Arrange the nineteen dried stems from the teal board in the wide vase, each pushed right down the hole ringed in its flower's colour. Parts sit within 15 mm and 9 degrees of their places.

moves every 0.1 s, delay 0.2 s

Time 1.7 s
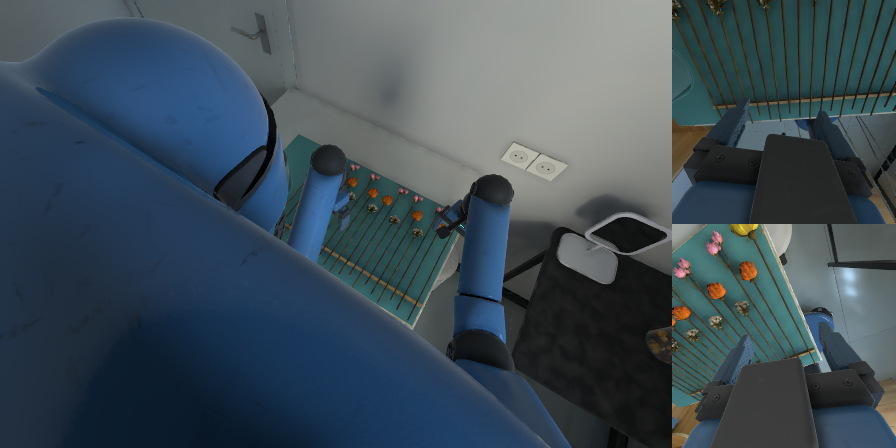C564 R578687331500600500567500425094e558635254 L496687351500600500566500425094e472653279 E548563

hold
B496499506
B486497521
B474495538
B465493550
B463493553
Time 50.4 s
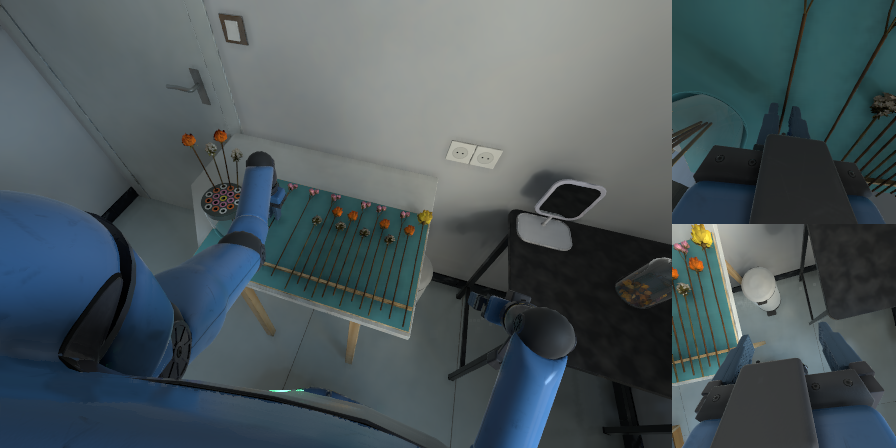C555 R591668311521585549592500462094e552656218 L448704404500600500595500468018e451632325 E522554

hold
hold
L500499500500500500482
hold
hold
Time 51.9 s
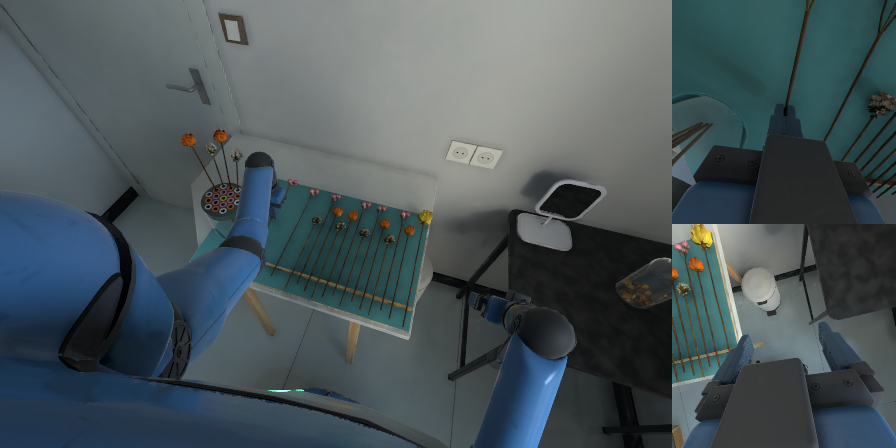C555 R591668311521585549592500462094e552656217 L449700404501600504595500468004e451633323 E522554

L509455500516499494500
L504455499516499494500
L499455498517499494500
L495454497517499494500
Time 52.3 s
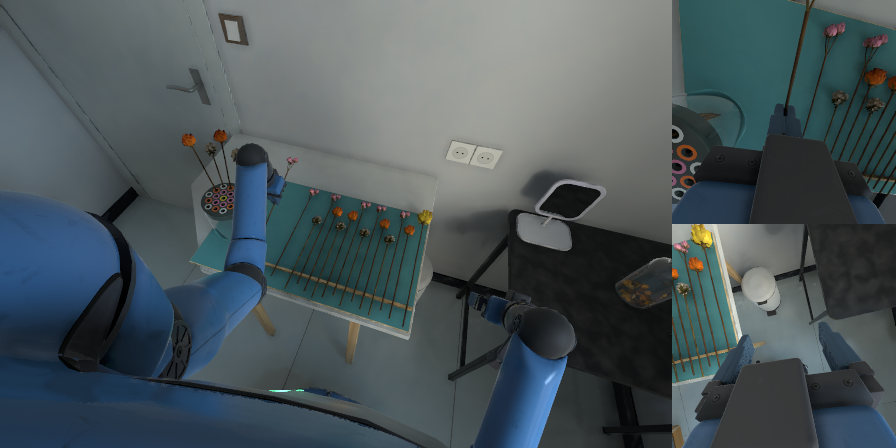C555 R591668311521585549592500462094e552656218 L453680405509596527595500469004e452642312 E522554

L490453497517499495500
L484452496517499495500
L480452496517499494500
L476453496517499494500
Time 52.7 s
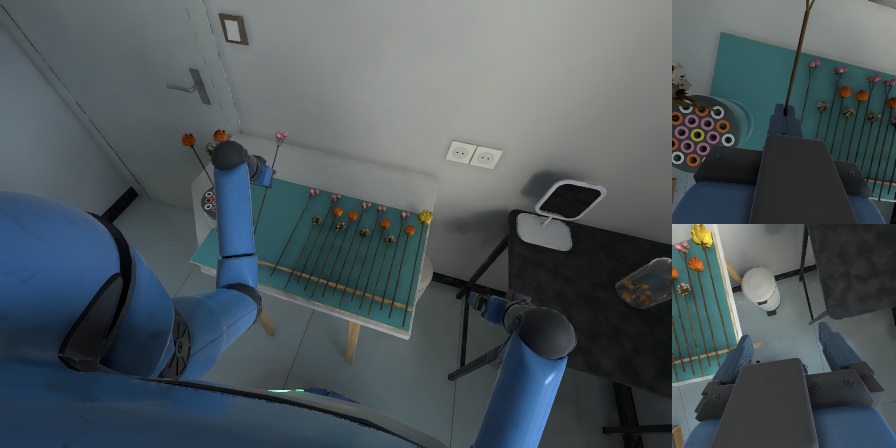C555 R591668311521585549592500462094e552656218 L450660403516584551596500471004e450646303 E522554

L473454497517499494500
L470457498517499494500
L469459499518499495500
L469462501518499495500
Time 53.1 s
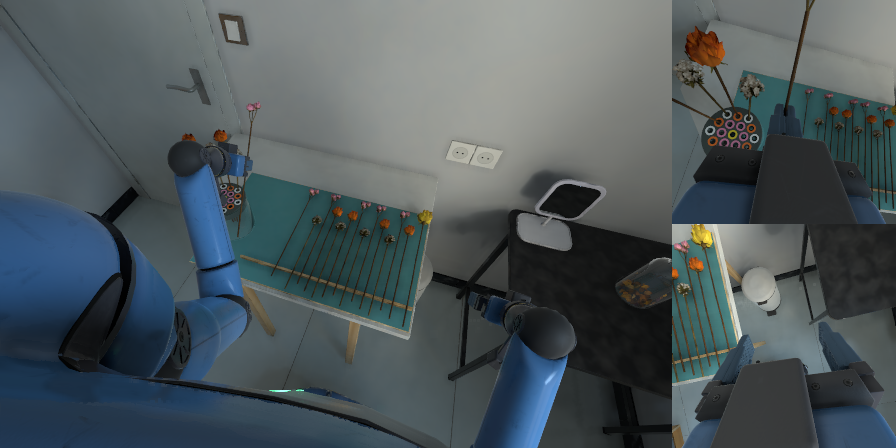C555 R591668311520585549592500462094e552656218 L439639402522567571596499472004e445648299 E522554

L469466503517499494500
L470471506517499494500
L473476508517498495500
L476481511517498495500
